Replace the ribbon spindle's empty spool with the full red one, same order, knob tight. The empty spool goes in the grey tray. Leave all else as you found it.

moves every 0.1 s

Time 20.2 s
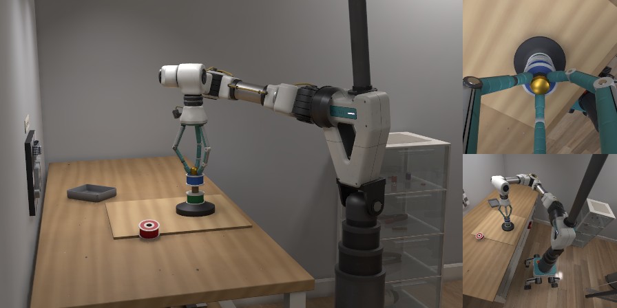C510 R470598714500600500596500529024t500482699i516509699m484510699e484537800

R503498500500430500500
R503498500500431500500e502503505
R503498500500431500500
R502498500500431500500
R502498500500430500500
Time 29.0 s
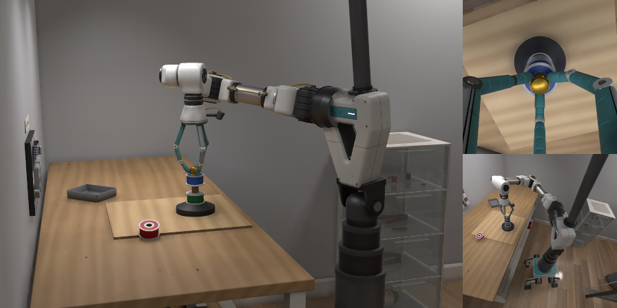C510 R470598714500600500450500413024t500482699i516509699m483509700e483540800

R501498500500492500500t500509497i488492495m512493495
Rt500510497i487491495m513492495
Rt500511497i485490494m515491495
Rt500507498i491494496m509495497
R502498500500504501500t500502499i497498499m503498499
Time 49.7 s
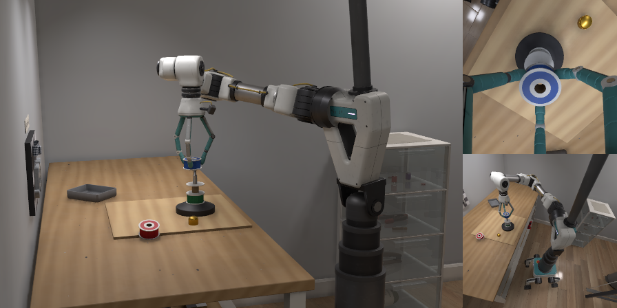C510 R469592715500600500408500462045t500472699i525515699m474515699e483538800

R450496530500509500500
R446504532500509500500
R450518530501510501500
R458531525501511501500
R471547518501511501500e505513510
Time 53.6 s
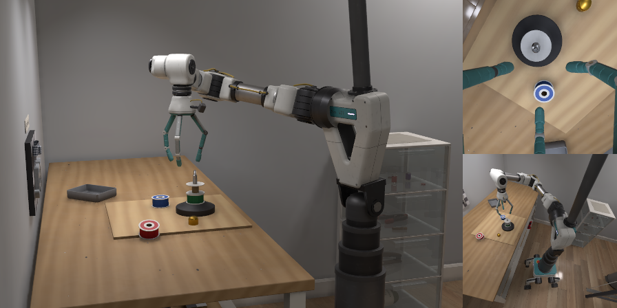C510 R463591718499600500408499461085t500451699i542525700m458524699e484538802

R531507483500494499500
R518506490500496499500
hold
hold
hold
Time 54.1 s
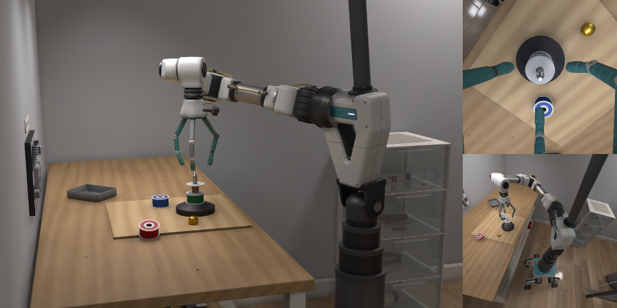C510 R470593714500600500411500455085t500451699i542525700m458524699e483539799

R502512499t500503500i498499500m503499500
R502525499t500505500i496497500m505498500
R502536500t500505500
R501538500t500505500i496497500m504498500
R502533500t500505500i495498500m504497500e503509507
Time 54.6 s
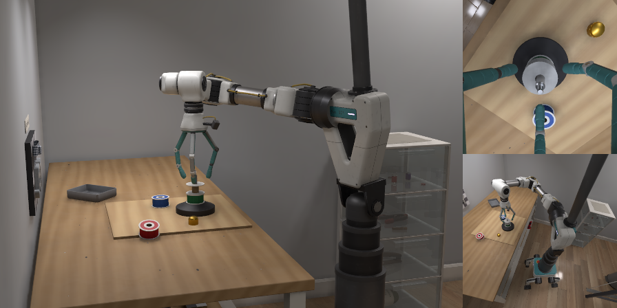C510 R471605714501600500411501455072t500458699i538521700m463522699e483543800

R501526500t500505500i495498500m504497500
R501517500t500505500i495498500m504498500
R501511500t500505500i496497500m504498500
Rt500505500i496497500m504498500
R502501499t500505500i496497500m504498500
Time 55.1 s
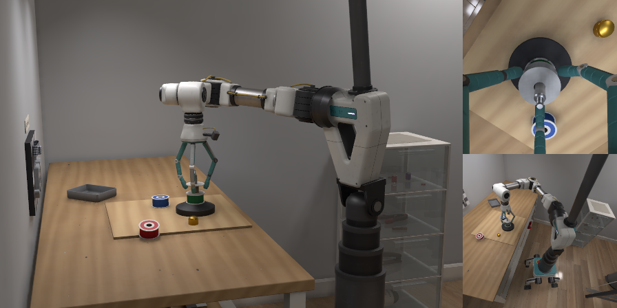C510 R470612714500600500410501455058t500465699i531518700m469518699e483544801

Rt500505500i495497500m504498500
Rt500505500i495498500m504498500
Rt500505500i495497500m504498500
Rt500505500i495497500m504498500
Rt500505500i495497500m504497500
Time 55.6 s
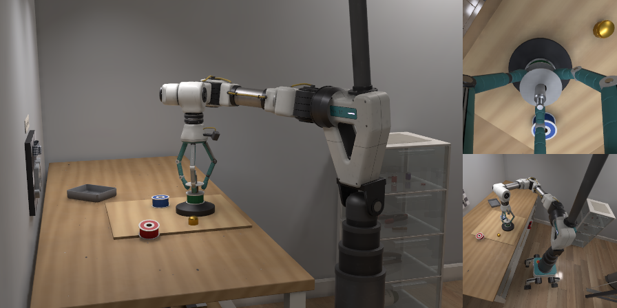C510 R471612714500600500410501455041t500474699i523513700m476515699e483544801

Rt500505500i495497500m504497500
Rt500499500i495497500m504498500
R501494499i495497500m504498500
R501482499t500504499i497498499m502499499
R501468500t500509498i493496497m506496498
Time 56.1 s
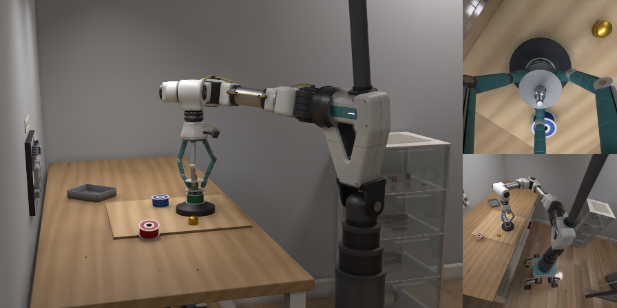C510 R471610714501600500410501455032t500475699i517509700m480512699e483544801

R502456500t500513497i489494495m511493496
R500451501500500501500t500511497i489494496m511493497
R494455504499502504500t500510498i489493497
R485464510498505507500i490493497
R473478518496509512500i490492497m509495498
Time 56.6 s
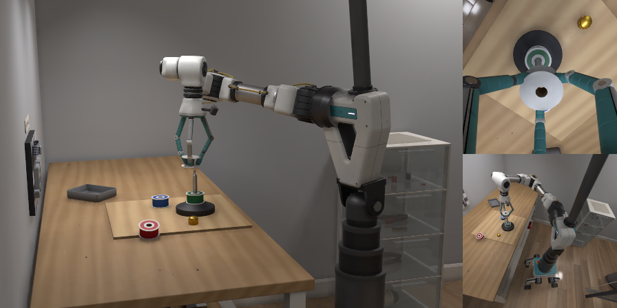C510 R468592715497600499410497457022t500481698i513509698m484509698e484539801

R463491525495512515500i491492497m509495497
R457500528495513517500
R456504529495514517500e522508532
R457505527495514517500
R457506527494514518500
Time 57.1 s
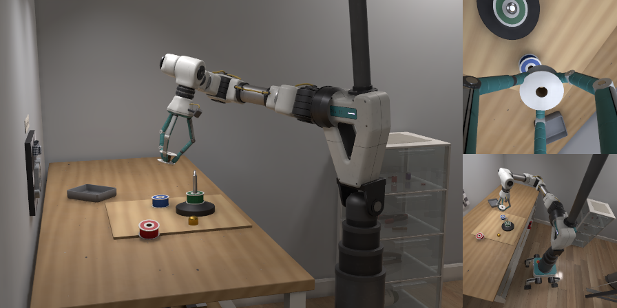C510 R448591726473596494407473476022t500482698i513509698m484510698e492541813

R457506527494513518500
R457507527495513518500
R456506527495513516500
R454506527495513513500i492491497m509495497
R450505529496513505500
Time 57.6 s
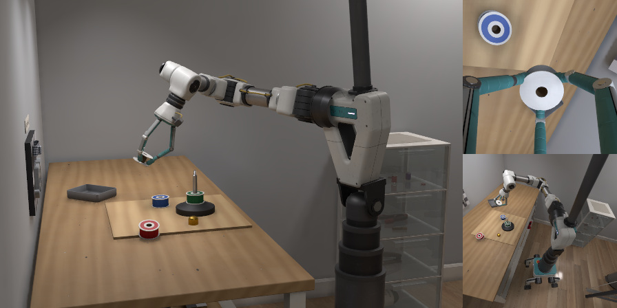C510 R425594739449586494414449500022t500482698i514509698m485510698e499546822

R447505530497512498500
R444505531498512493500
R443505531497511492500e483496483
R443505531497511492500e481495479
R444506531497511492500e479494476
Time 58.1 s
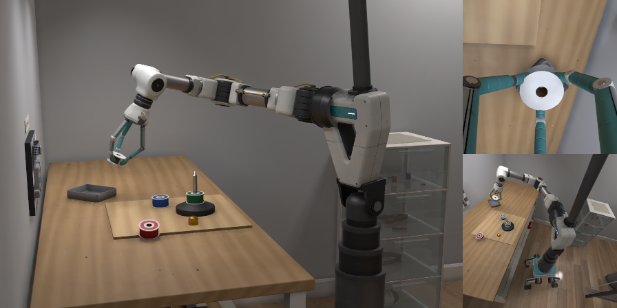C510 R400598752458591498410459517022t500482698i514508698m485510698e494545817

R445509531498511492500
R446515530498511492500
R450523528497513491500
R459531523497514490500
R473536515497513491500
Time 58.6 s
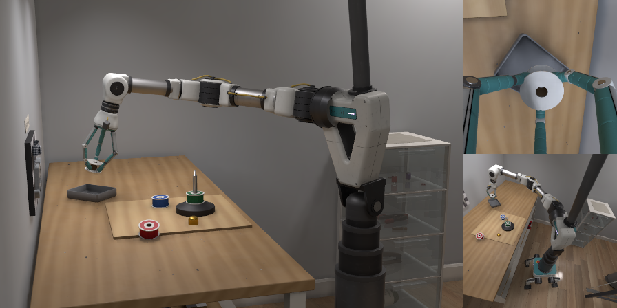C510 R379608764473596501410474535022t500482698i514508698m485510698e483544801

R486534508498510493500
R496522503
R501509501500503499500
Ri491494497m510495497
hold
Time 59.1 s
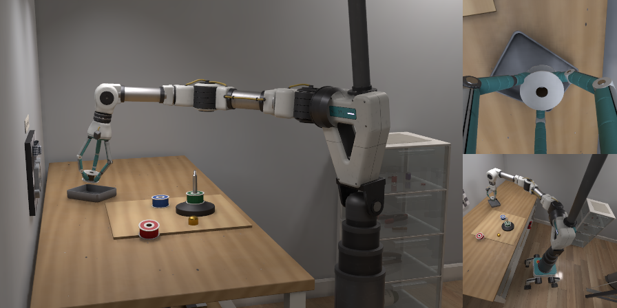C510 R377616765478597501411479541022t500482698i514508698m485510698e479547794

hold
R499506505500502501500
R497515508499504501500
R497523508499504500500
R499526505
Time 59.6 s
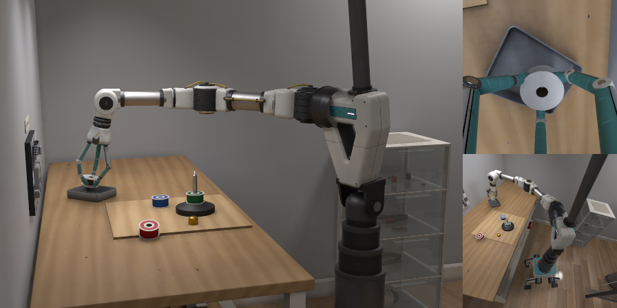C510 R376621768478597502413479545022t500482698i514508698m485510698e479549793

R501523501500501500500
R502518500
R502510500
Rt501507498i490495497
hold
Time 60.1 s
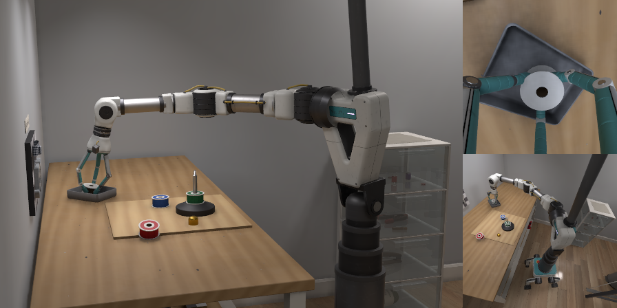C510 R376628768478597502413479545022t500482698i514508698m485510698e478552793

R502498499
hold
Rt501505499i493496498m507496498
Rt500502499i498499499m502499499
R502496500t500499500i501500500m499500500
R502495499t500499500i501500500m499501500
R502494499t500498500i502501500m499501500
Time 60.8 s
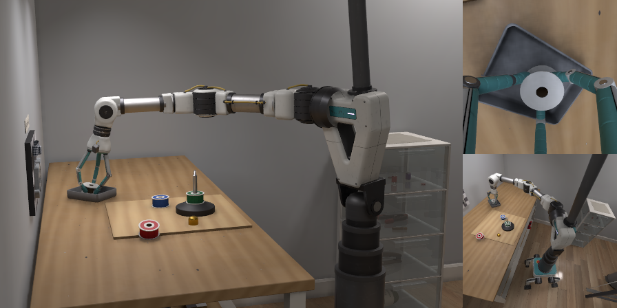C510 R376627768478597502413479545025t500480698i515509698m483511698e478552793

R502494499t500498500i502501500m498501500
R502492499t500494500i507504500m494503500
R502486500t500488501i514508501m487506501
R502478500t500484501i517510501m484508501
R503471500t500488501i512507501m489505501
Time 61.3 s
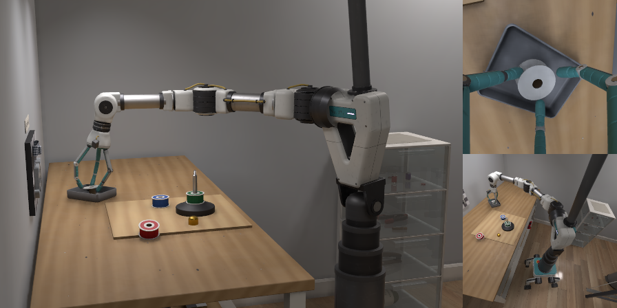C510 R375624768477597502413479545055t500467699i529517699m471518699e479551793

R503468499
R502476499t500498500
hold
R502495500
hold
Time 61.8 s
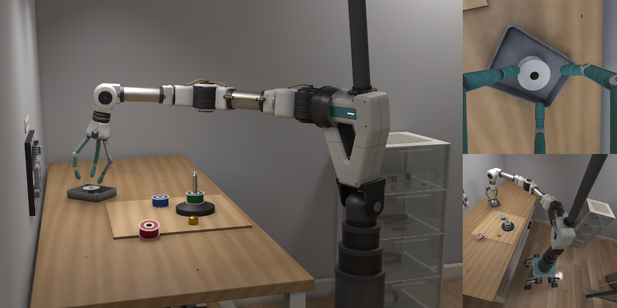C510 R376615768478597502413479545066t500460700i535520699m466520699e479547793

hold
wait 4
R509493489500498503500t500494500i505503500m495503500
R517488477500495506500t500491500i508504500m492505500
R525482463500492509500t500492500
R530480454500490511500m496502500
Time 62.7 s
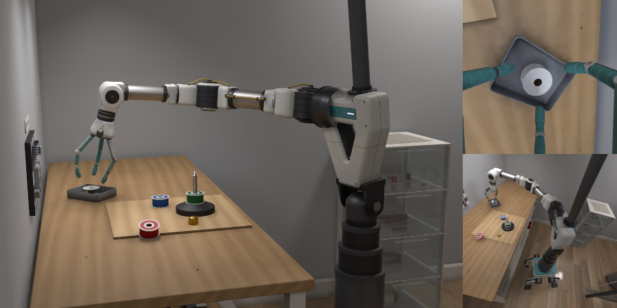C510 R379613762472596501413474541082t500452700i541524699m459524699e482547799

R533483447500489513500i501501500e514497523
R535487444500489513500
R537492443500489513500
R537496443500488513500
R536498443500488513500
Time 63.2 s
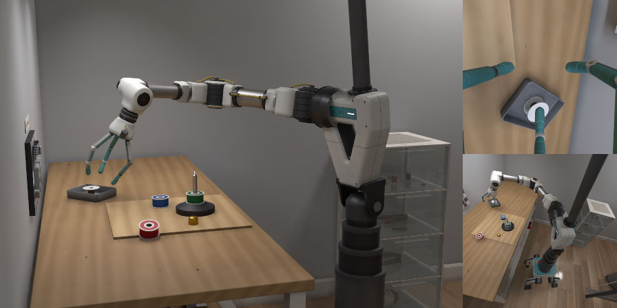C510 R393607738454589495414457527085t500451699i542524699m458524699e487546807

R536499443500488512500
R535499442503490506500
R533499441506491498500e480492468
R531498439509492492500e473488453
R531498440510493489500e472487445
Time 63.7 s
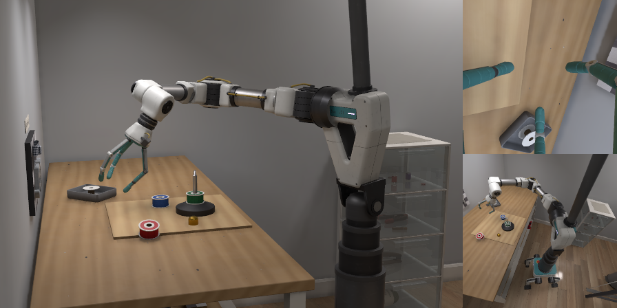C510 R405607716448585492415449513085t500451699i542524699m458524699e482544799

R531497440511493488500e473490439
R532497441511494487500e476489435
R531497440511494487500
R531497440511494487500
R531498440511493488500
